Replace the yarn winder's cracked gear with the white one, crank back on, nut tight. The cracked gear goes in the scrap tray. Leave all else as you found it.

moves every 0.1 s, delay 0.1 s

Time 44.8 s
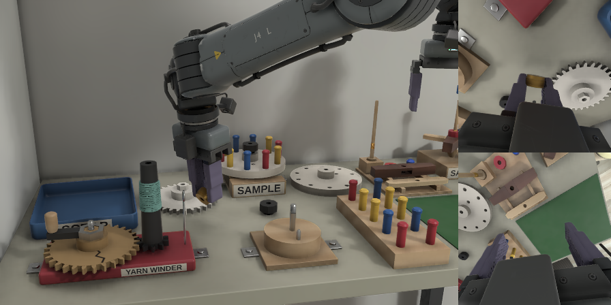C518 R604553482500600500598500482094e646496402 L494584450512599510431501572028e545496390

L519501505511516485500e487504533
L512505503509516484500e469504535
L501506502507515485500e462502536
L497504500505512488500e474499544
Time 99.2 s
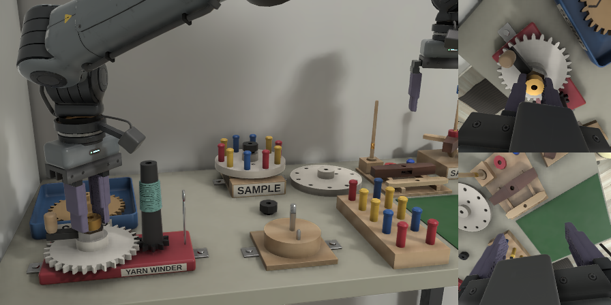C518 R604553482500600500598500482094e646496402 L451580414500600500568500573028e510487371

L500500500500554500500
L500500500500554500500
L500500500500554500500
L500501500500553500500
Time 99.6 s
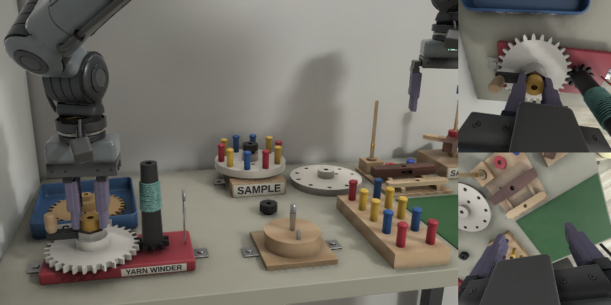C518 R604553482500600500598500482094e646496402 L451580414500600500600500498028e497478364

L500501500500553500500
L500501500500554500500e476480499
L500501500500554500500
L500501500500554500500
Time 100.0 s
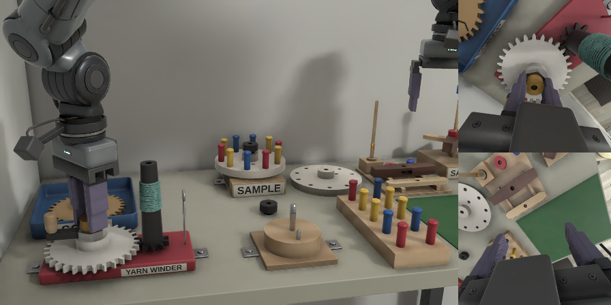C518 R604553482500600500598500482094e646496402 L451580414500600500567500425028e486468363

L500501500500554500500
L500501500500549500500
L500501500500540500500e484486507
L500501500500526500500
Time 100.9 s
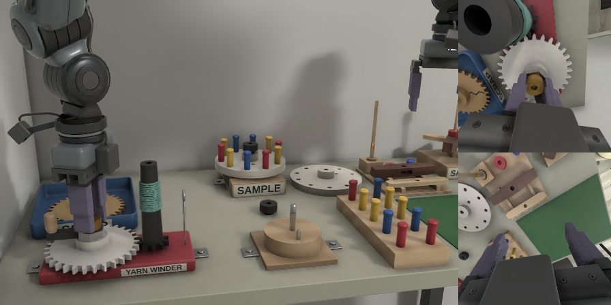C518 R604553482500600500598500482094e646496402 L451580414500600500478500402028e472456367

hold
hold
L500500500500497500500
L500499500500486500500
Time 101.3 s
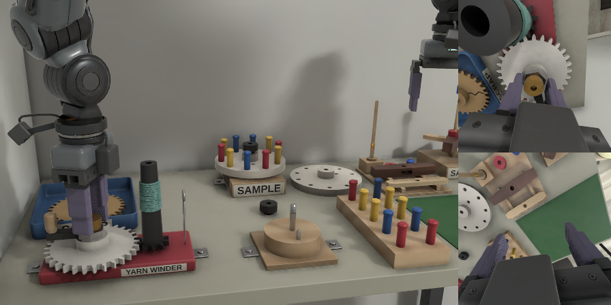C518 R604553482500600500598500482094e646496402 L451581414500600500479500402038e472457367

L500500501500472500500
L499500501500459500500
L500500500500450500500
L500500500500447500500e527523493
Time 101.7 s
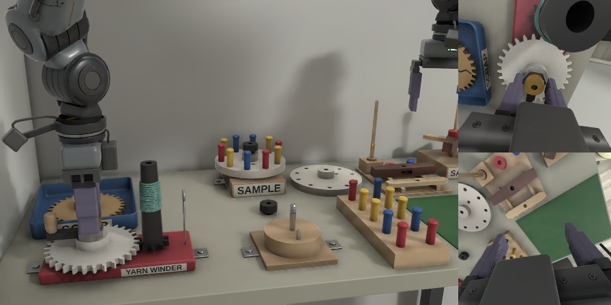C518 R604553482500600500598500482094e646496402 L451580414500600500528500404038e477461365

L500500500500447500500
L500501500500447500500
L500500500500446500500
L500500500500446500500
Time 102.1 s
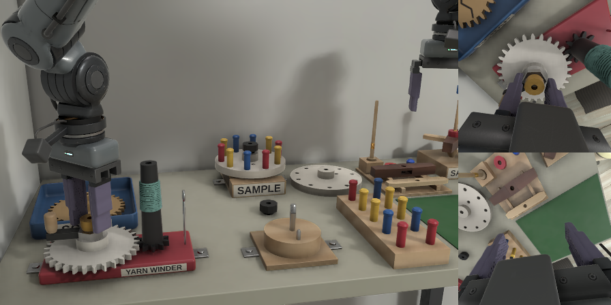C518 R604553482500600500598500482094e646496402 L451580414500600500590500456038e488470363

L500500500499447500500e527522507
L500500500499447500500
L500501501500446500500
L500501500500446500500
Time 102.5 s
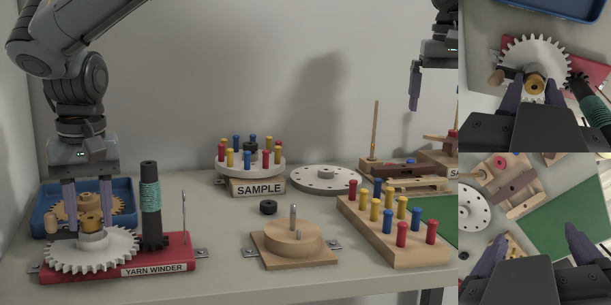C518 R604553482500600500598500482094e646496402 L451580414500600500593500537038e500480365

L500500500500447500500
L500500500500447500500
L500500500500447500500e528518522
L500500500499447500500
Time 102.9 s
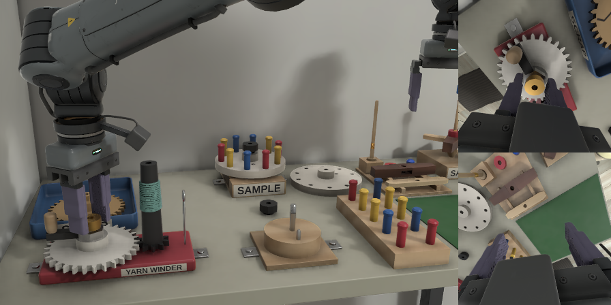C518 R604553482500600500598500482094e646496402 L451580414500600501535499594038e511488372

L500500501499446500500
L499500500499446501500
L500500500500447501500
L500500500500447500500
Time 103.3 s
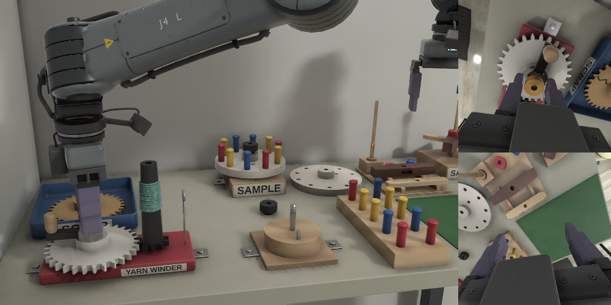C518 R604553482500600500598500482094e646496402 L451580414500600500454500589038e523495383

L500500500500447500500
L499499501499447501500
L500500500499447500500
L499500500500447500500e510502515
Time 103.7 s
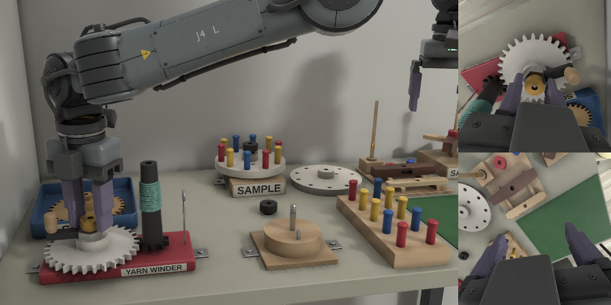C518 R604553482500600500598500482094e646496402 L451580414500600500403500526038e532498394

L500500500499448501500
L500500499499456501500
L500500501500467500500
L499500500500482500500
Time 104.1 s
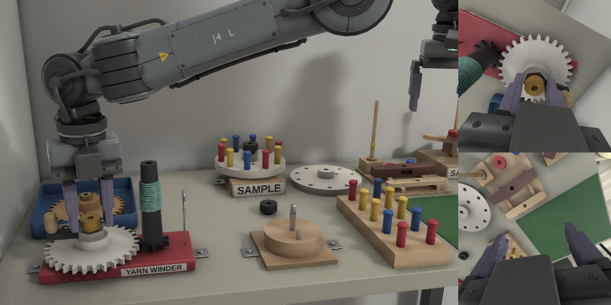C518 R604553482500600500598500482094e646496402 L451581414500600500411500455038e536498401

hold
hold
L500500500500500500462
hold
hold
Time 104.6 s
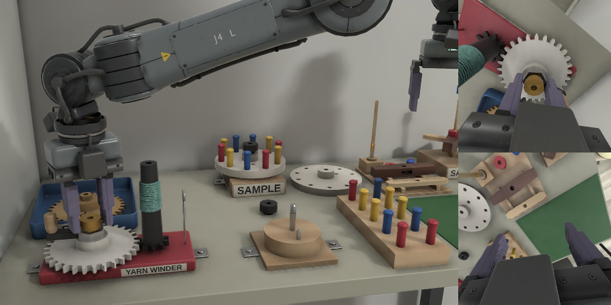C518 R604553482500600500598500482094e646496402 L451580414500600500416500446038e536498403

hold
hold
hold
L500500500500503500500
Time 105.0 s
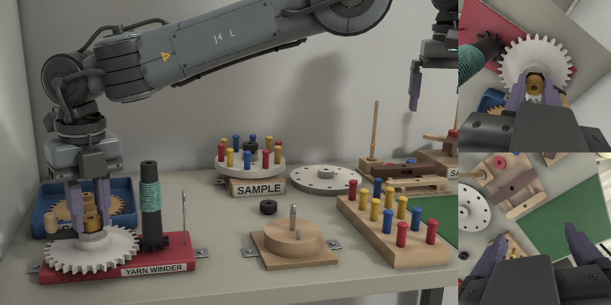C518 R604553482500600500598500482094e646496402 L451580414500600500416500446028e536498403

L500500500500514500500
L500500500500527500500
L500500500500541500500
L500500500500550501500e491498480
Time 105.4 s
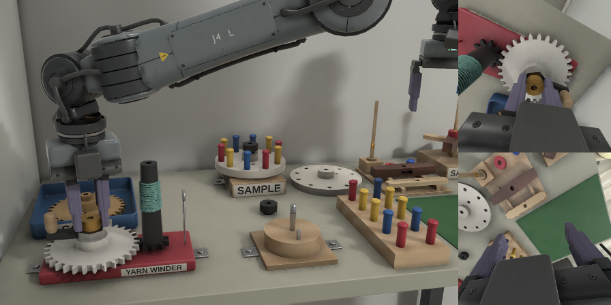C518 R604553482500600500598500482094e646496402 L451580414500600500406500465028e536498401

L500500500500553501500
L500500500500554500500
L500500500500555501500
L500500500500554501500
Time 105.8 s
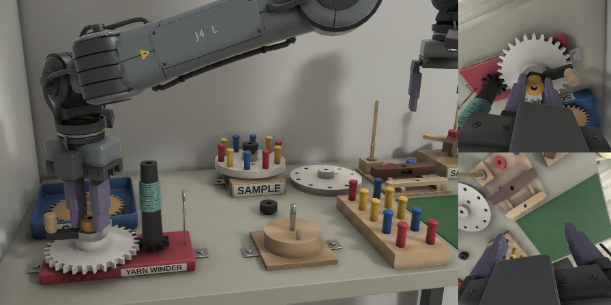C518 R604553482500600500598500482094e646496402 L451580414500600500409500542028e531497393

L500500500500554501500e478492472
L500500500500554501500
L500500500500554501500
L500500500500554501500
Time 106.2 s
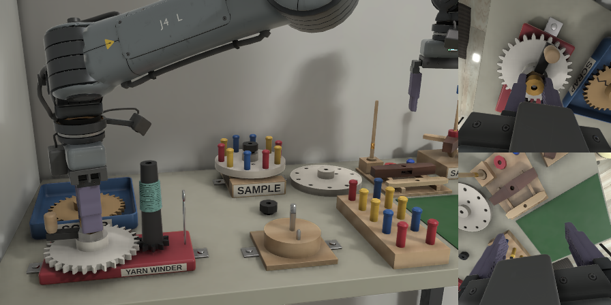C518 R604553482500600500598500482094e646496402 L451581414500600500471500596028e522494382

L500500500500554500500
L500500500500554500500
L500500500500554500500
L500500500500554500500
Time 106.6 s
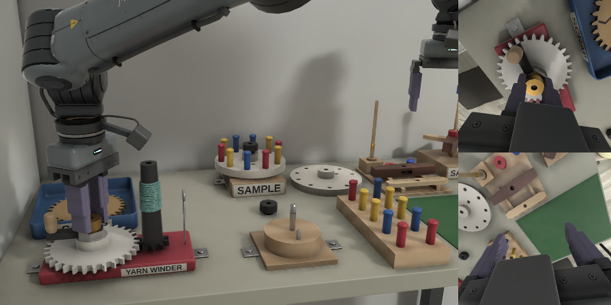C518 R604553482500600500598500482094e646496402 L451581414500600500551500586028e510488372

L500500500500554500500
L500500499500554500500
L500500499500554500500
L500500499500554500500
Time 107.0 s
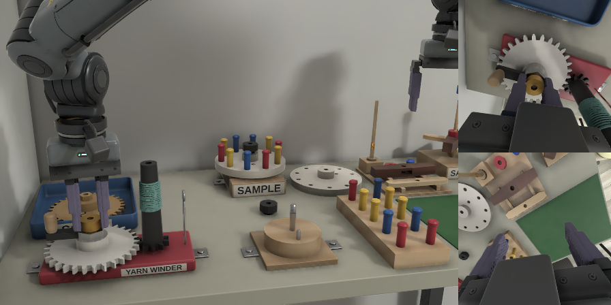C518 R604553482500600500598500482094e646496402 L451581414500600500598500520028e498479365

L500500499500554500500e475480496
L500500499500553500500
L500500499500554500500
L500500499500554500500
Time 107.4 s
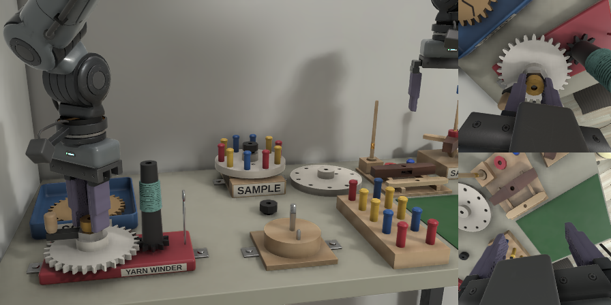C518 R604553482500600500598500482094e646496402 L451581414500600500581500441028e487469363

L500500499500554500500
L500500499500552500500e477480509
L500500499500544500500
L500500500500534500500
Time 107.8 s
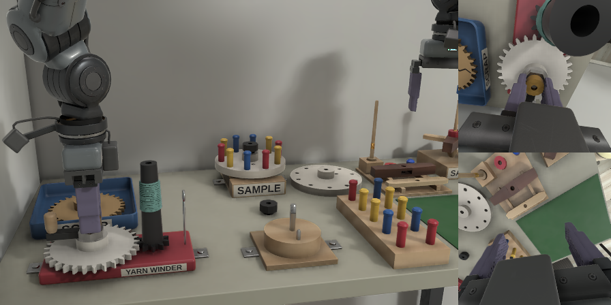C518 R604553482500600500598500482094e646496402 L451581414500600500511500401028e476460365

L500500500500519500500
L500500500500506500500
hold
hold
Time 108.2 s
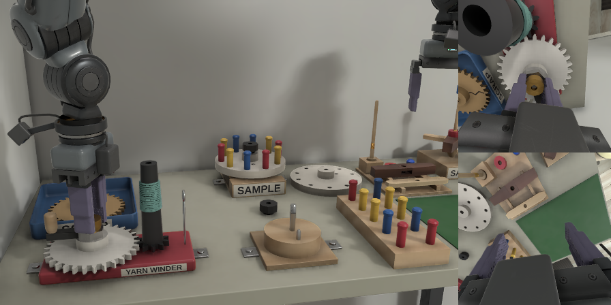C518 R604553482500600500598500482094e646496402 L451581414500600500479500402028e471456367

L500500499500500500510
hold
hold
hold
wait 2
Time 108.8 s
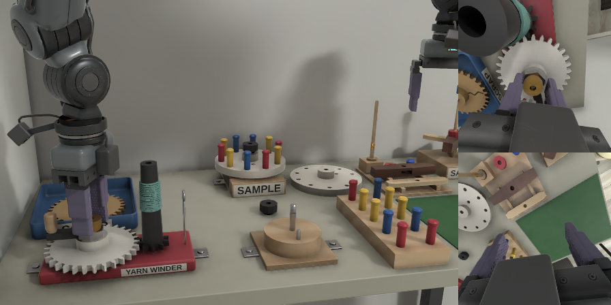C518 R604553482500600500598500482094e646496402 L451581414500600500479500402038e471456367

L499500501500493500500
L499500501500481500500
L500500501500468500500
L501501500500458500500e521520491
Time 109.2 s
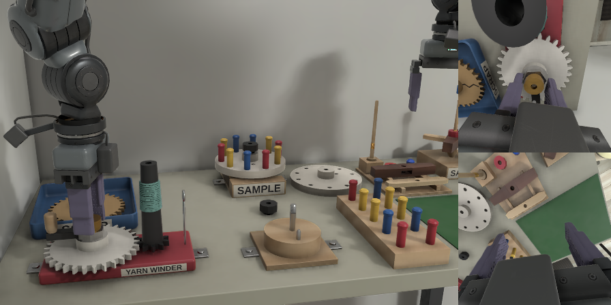C518 R604553482500600500598500482094e646496402 L451581414500600500499500400038e473457367

L501501500500452500500
L501500500500451500500
L500500500500450500500
L500500500500450500500
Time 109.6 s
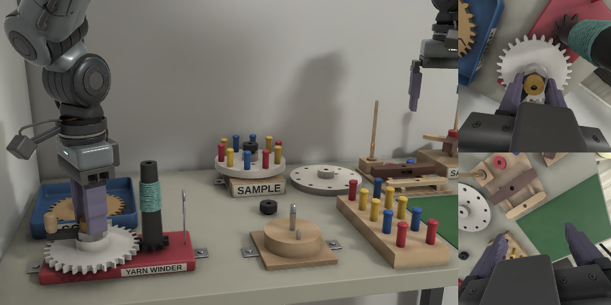C518 R604553482500600500598500482094e646496402 L451581414500600500567500425038e483466363

L500500500500451500500
L500500500500451500500e525521504
L500500500500451500500
L500501500500450500500
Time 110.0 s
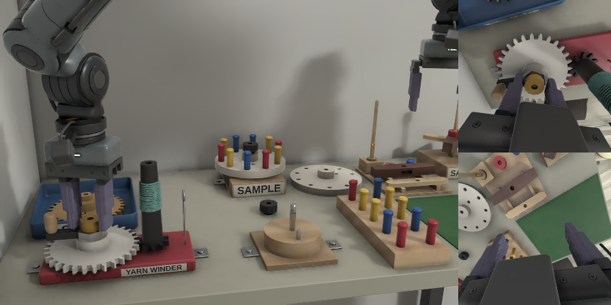C518 R604553482500600500598500482094e646496402 L451581414500600500600500493038e493475363

L500500500500451500500
L500500501500451500500
L500500501500451500500
L500500500499450500500e525519517
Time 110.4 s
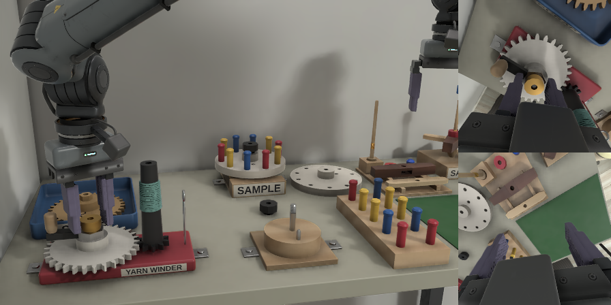C518 R604553482500600500598500482094e646496402 L451581414500600500577500564038e504483367

L499500500500450500500
L500500500500451500500
L500500500500451500500
L500500501500451500500
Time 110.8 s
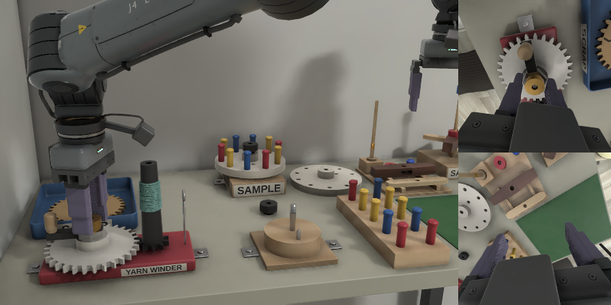C518 R604553482500600500598500482094e646496402 L451581414500600500510500599038e515490375

L500500500499455500500
L500500500499463500500
L499500500500476501500
L500500500500490501500
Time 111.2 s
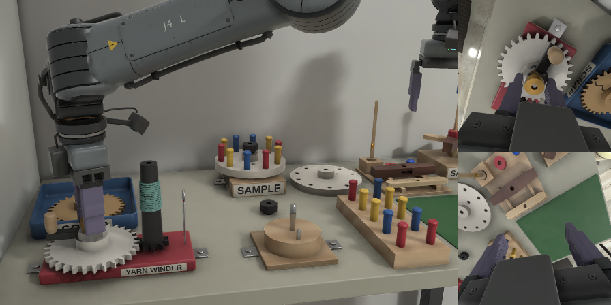C518 R604553482500600500598500482094e646496402 L451581414501600500450500586038e524495384

L500500499
hold
L500500500500501500462
hold
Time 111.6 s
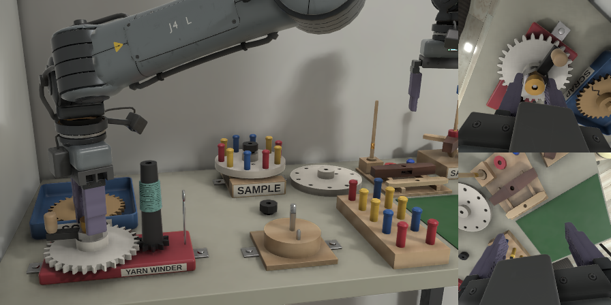C518 R604553482500600500598500482094e646496402 L451581414500600500446500584038e525495385

L499500500500500500500
hold
hold
hold
hold
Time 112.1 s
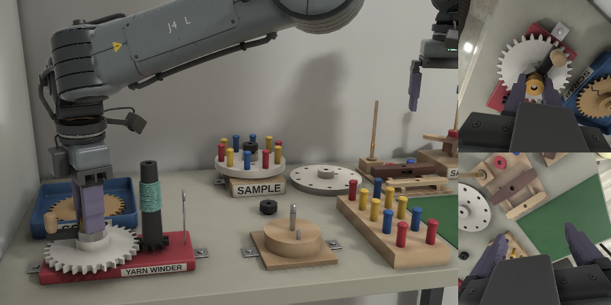C518 R604553482500600500598500482094e646496402 L451581414500600500446500584028e525495385

hold
L501500500500507500500
L501500500500520500500
L500500500500534500500
L500500500500545500500
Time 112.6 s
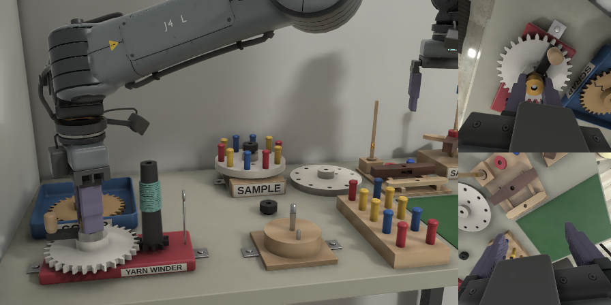C518 R604553482500600500598500482094e646496402 L451581414500600500458500591028e523495383

L500500500500550500500
L500500500500551500500
L500500500500552500500
L500500500500553500500
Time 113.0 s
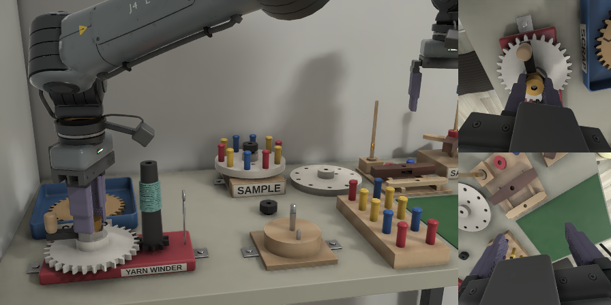C518 R604553482500600500598500482094e646496402 L451581414500600500539500592028e511488372

L500500500500552500500
L500500499500552500500
L500501499500548500500
L500501499500539500500
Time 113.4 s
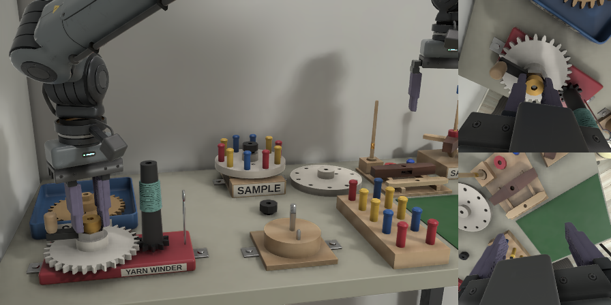C518 R604553482500600500598500482094e646496402 L451581414500600500590500544028e502481366

L500501499500525500500
L500501499500511500500
hold
hold
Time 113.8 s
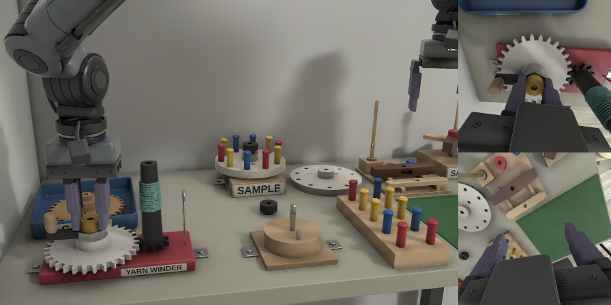C518 R604553482500600500598500482094e646496402 L451581414500600500600500505028e496477364

L500500499500511500500
L500500499500525500500
L500501499500536500500
L500501499500544500500
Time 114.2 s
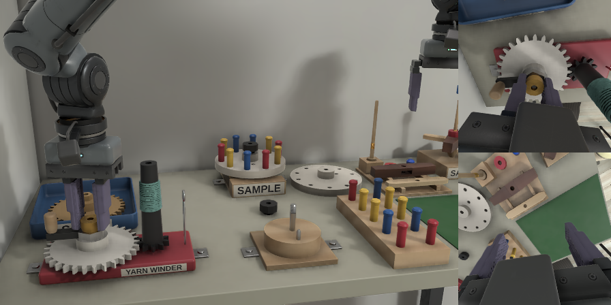C518 R604553482500600500598500482094e646496402 L451581414500600500599500486028e493475363

L500501499500548500500
L500501499500550500500e478482502
L500500500500552500500
L501500501500550500500
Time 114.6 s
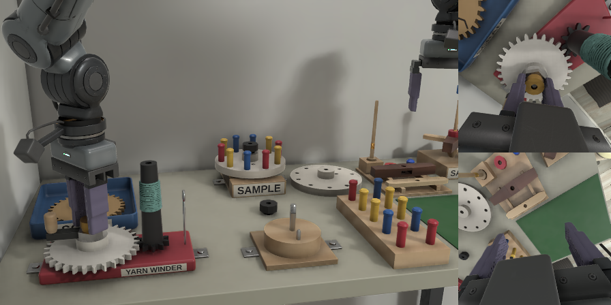C518 R604553482500600500598500482094e646496402 L450581414500600500569500428030e484467363

L501500500500542500500
L500500500500532500500
L501500500500519500500
hold
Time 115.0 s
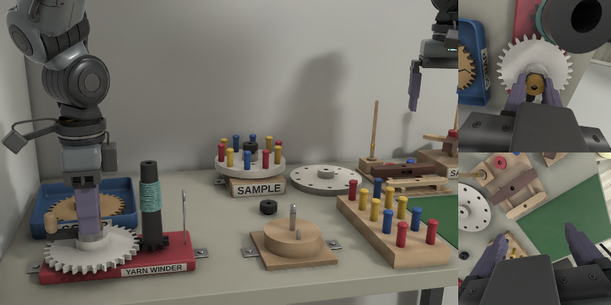C518 R604553482500600500598500482094e646496402 L451581414500600500515500401029e475460365

hold
L501500500500503500514
hold
hold
hold
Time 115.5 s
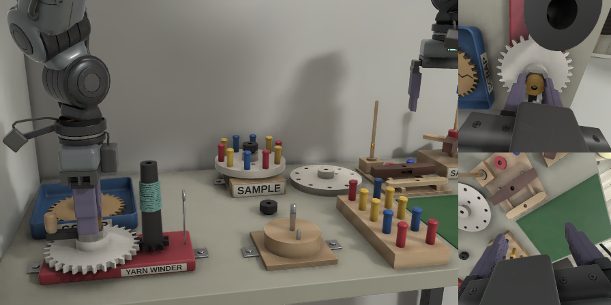C518 R604553482500600500598500482094e646496402 L451581414500600500511500401029e475459366

hold
hold
L499498500
L500494500
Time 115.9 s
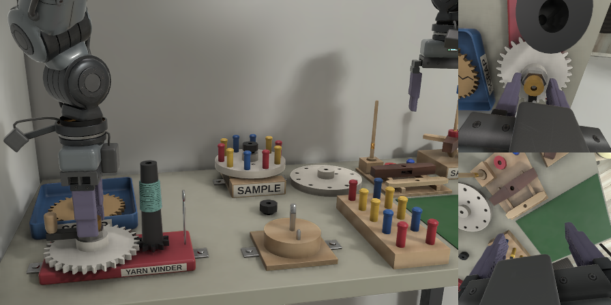C518 R604553482500600500598500482094e646496402 L451581414500600500509500400043e475459366

L500487500
L499475500
L500464500500500500540e502486483
L500457500500500500540e513495479
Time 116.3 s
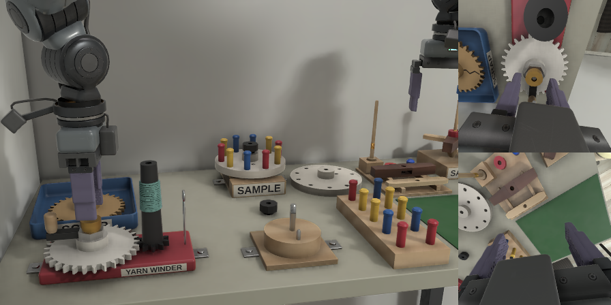C518 R604553482500600500598500482094e646496402 L451570414500600500508500400043e474453361

L500455500500500499540e519502479
L500457500500500500540e517504484
L500461500499500500534e510500489
L500472499
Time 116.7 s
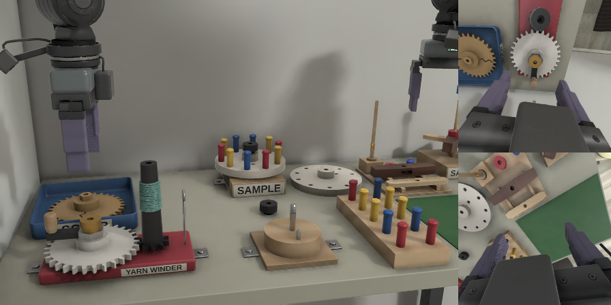C518 R604553482500600500598500482094e646496402 L451551414500600500508500400086e481453353

L499484499
L500492500
hold
L500499500
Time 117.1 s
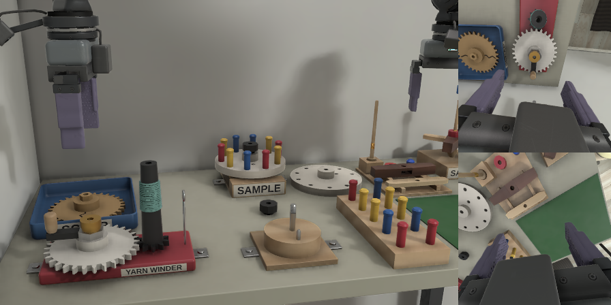C518 R604553482500600500598500482094e646496402 L451546414500600500508500400094e480452352

hold
L500500500
hold
hold
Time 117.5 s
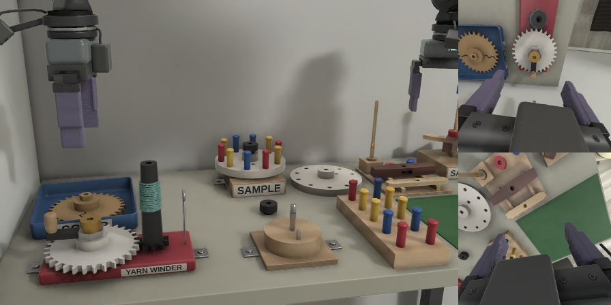C518 R604553482500600500598500482094e646496402 L451546414500600500508500400094e480451352

hold
hold
hold
hold
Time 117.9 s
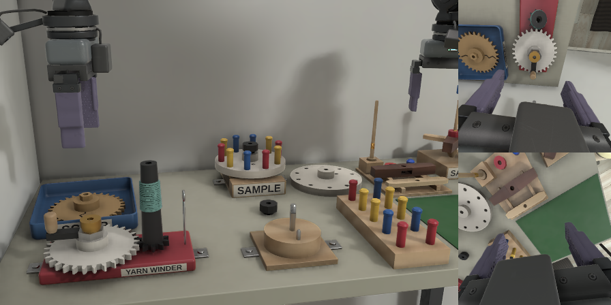C518 R604553482500600500598500482094e646496402 L451546414500600500508500400094e480451352

done
